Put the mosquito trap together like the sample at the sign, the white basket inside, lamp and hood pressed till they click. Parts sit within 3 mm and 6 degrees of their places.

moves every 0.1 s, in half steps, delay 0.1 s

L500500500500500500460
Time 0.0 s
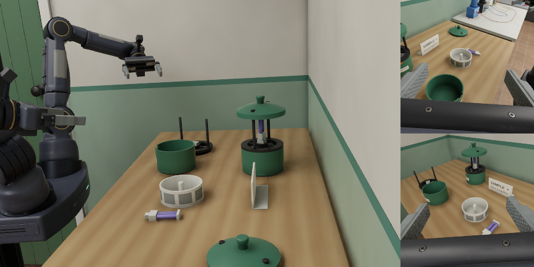C515 R420551496573525563565502424110e336503516 L445549637525529408404496472110e366505656

L503508484502500499460
L510520461502500499460
R497498499 L517534436507502502460
L524546419514502504463
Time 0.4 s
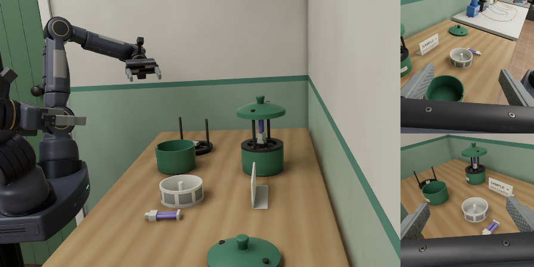C515 R420551496573525563565502424110e336503516 L447552632525530408404496473086e366504656

L525552410520502502500
L526556407521502501500
L527556409522500503500
L527554409522502503500
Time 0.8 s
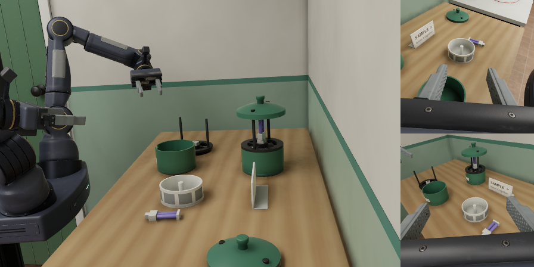C515 R420551496573525563565502424110e336503516 L453564612522544413403498474056e369505656

L525554410522502503500
L527554409522502503500
L527554409522502503500
L527554409522502503500
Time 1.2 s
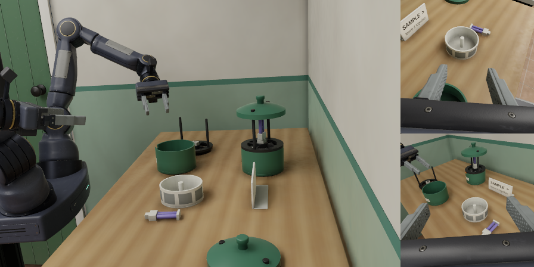C515 R420551496573525563565502424110e336503516 L459576592519558421403499476056e379506657

L526554407524502503500
L527552409522502503500
R498500501 L527552409522502503500
L528554411522502503500
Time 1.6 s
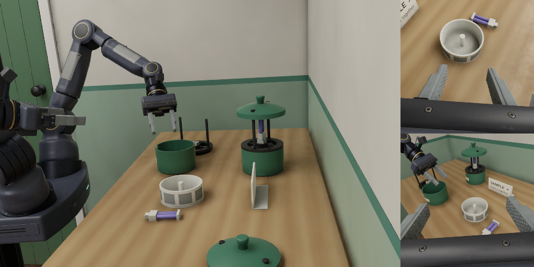C515 R420551496573525563565502424110e336503516 L466588572515571431402500479056e396509650

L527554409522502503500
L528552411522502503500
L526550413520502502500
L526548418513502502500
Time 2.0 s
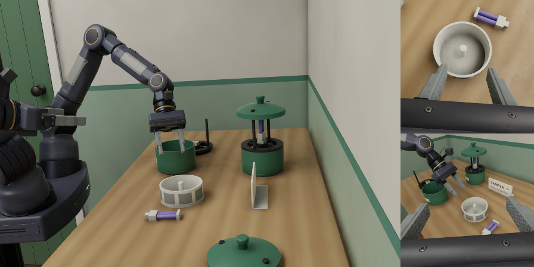C515 R420552496573525563565502424110e336503516 L472600552511582444402500481056e411514631

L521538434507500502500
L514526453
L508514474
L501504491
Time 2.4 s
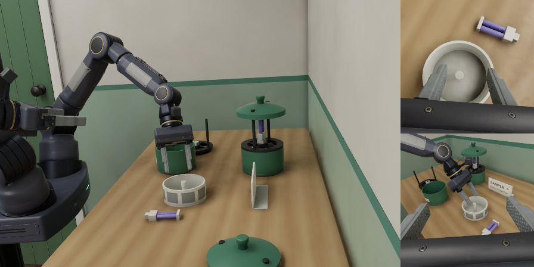C515 R420552495573525563565502424110e336503516 L476608538509585448402499482056e418520616

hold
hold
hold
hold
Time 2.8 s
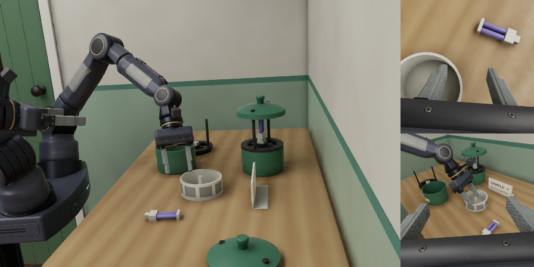C515 R420552495573525563565502424110e336503516 L476608538510585448402500481056e419521614

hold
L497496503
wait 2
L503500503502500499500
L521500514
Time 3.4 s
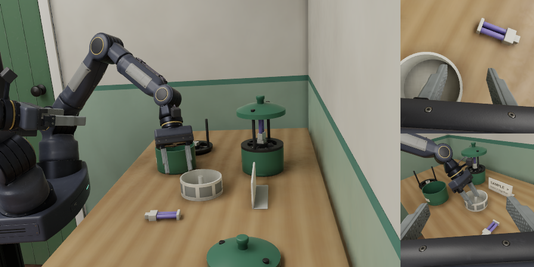C515 R420552495573525563565502424110e336503516 L476608538510585448402500481056e419521615

L543502528
L562504541
L567508543
L545524529
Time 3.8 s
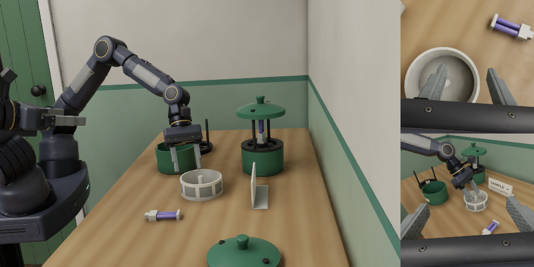C515 R420552495573525563565502424110e336503516 L485608543510585448402500481056e423524616

L521540512
L505542503
L501536502
L498530501
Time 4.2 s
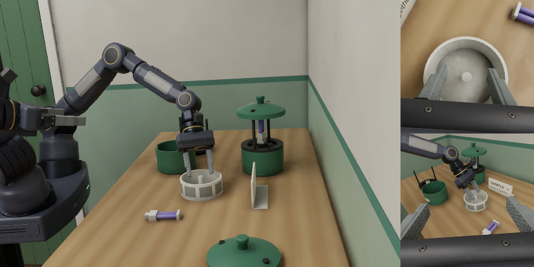C515 R420552495573525563565502424110e336503516 L492616547510585448402500481056e428530616

L498526501e511514507
L498516501
hold
hold
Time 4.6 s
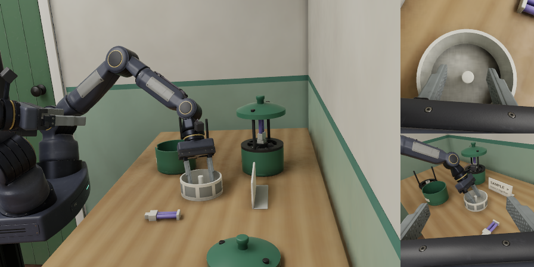C515 R420552495573525563565502424110e336503516 L492622547510585448402500481056e430533617

hold
L499498503499500498460
L499498503499500498460
L498498501500500500460
hold
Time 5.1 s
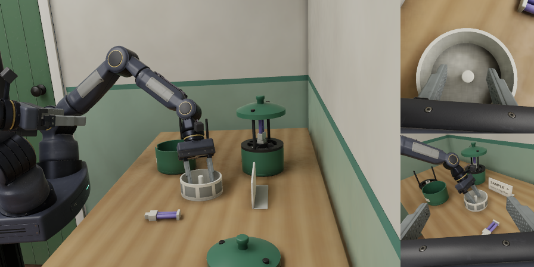C515 R420552495573525563565502424110e336503516 L492622547510585448402501481056e430533617

hold
L499498503500500500460
L499498503500500500471
hold
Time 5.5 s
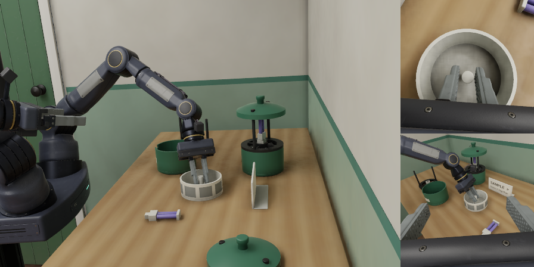C515 R420552495573525563565502424110e336503516 L492622547510585448402500481016e430533617

hold
hold
hold
hold
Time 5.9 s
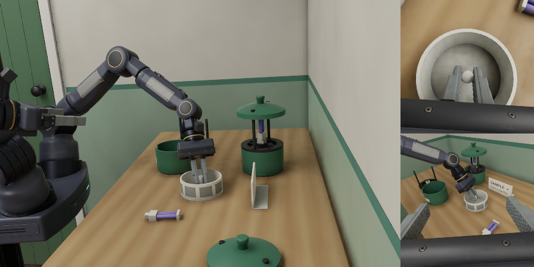C515 R420552495573525563565502424110e336503516 L492622547510585448402500481015e430533617

L498482501
L498456501
L496430514499494498500
L494416533500484500500
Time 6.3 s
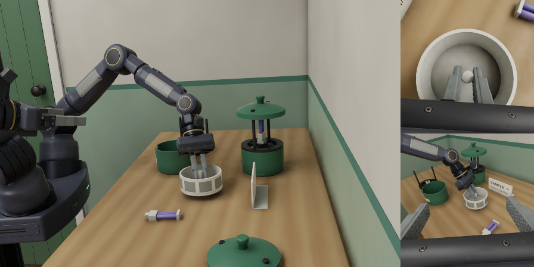C515 R420552495573525563565502424110e336503516 L492616547510585448402500481014e429531617

L492416553498474501500
L489426569500466500500
L479442578500464500500
L469452578500464500500
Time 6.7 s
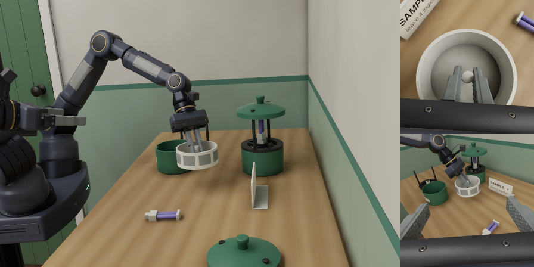C515 R420552495573525563565502424110e336503516 L490599559521585451408500461014e417519623

L455468576500464500500
L441482572500464500500
L430490569501462502500
L426496569501462502500
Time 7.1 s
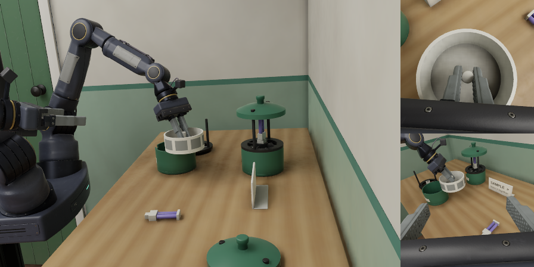C515 R420552495573525564565502424110e336503516 L479593575534584459423500437014e400507631

L423498567502466499500
L424500565502470499500
L436500555501478502500
L454500538
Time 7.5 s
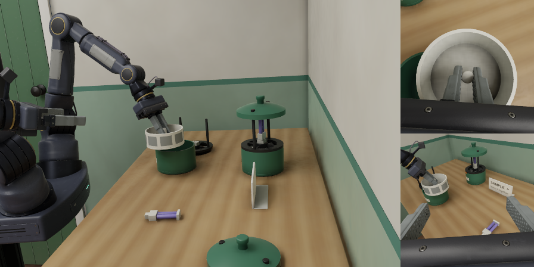C515 R420551496573525564565502424110e336503516 L463593589543584468440500420014e381501637

L471500522
L489500510
hold
L500498500
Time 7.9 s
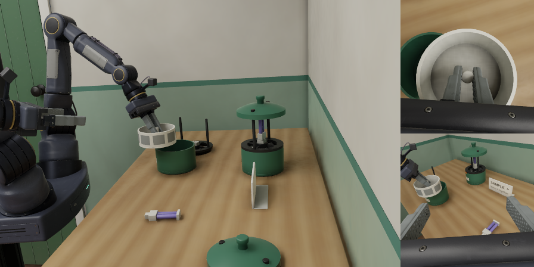C515 R420551496573525563565502424110e336503516 L458593594543585469442500418014e374501642

hold
L509500510
L530502528
L547506541
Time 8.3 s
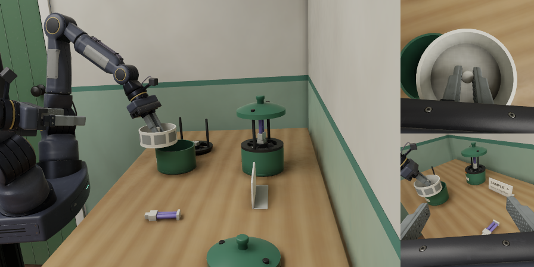C515 R420551496573525563565502424110e336503516 L459593595543585469442500418014e374501642

L554508548
L545512542501500497500
L528518529
L513524515
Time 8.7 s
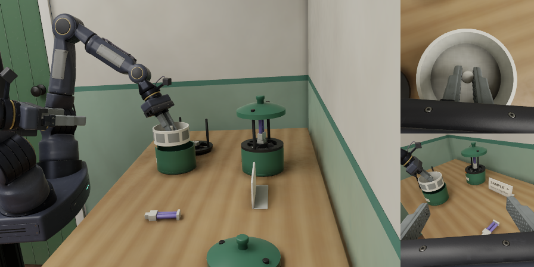C515 R420551496573525563565502424110e336503516 L470596604543585470442501418014e381502641

L504526505
L499532503
L498542501
L498548501
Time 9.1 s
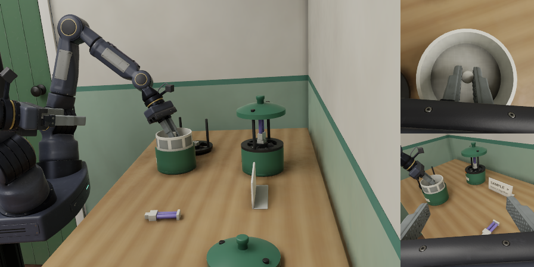C515 R420551496573525563565502424110e336503516 L471603605544585470442501419014e386503641

L498552501
L498550501
L499540503
L498530501
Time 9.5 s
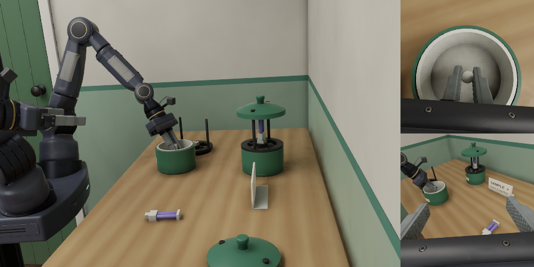C515 R420552496573525563565502424110e336503516 L471614605544585470442501418014e394506640

L498522501
L498514501
hold
hold
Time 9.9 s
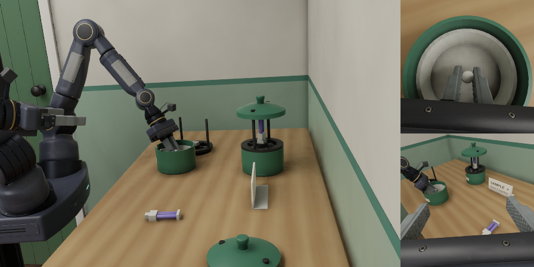C515 R420551496573525563565502424110e336503516 L471618605544585470442501418014e399508642

hold
hold
hold
L498498501500500500529
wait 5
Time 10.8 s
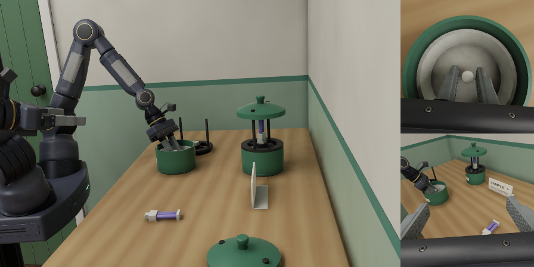C515 R420551496573525563565502424110e336503516 L471618605544585470442501418031e399508642

hold
hold
L498486501
L498464501
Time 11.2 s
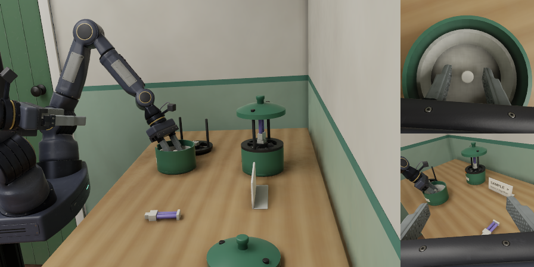C515 R420552496573525563565502424110e336503516 L471618605544585470442501418043e399508642

L496442499
L487434500
L477428501
L467422502
